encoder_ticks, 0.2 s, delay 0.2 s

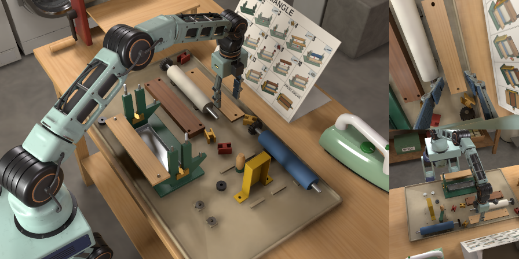R joints -18 60 -14 53 13 68 -84, 680 131 59, 0 -1 -100, 100 0 0, 62. Torso joints 368. Base. Camera -9 -695 1112, 37 55 -75, 83 -56 0
1844,2727,1883,2653,2195,2826,1092,62,368,0,0,2048

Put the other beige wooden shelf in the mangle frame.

1846,2745,1890,2661,2195,2800,1086,62,368,0,0,2048
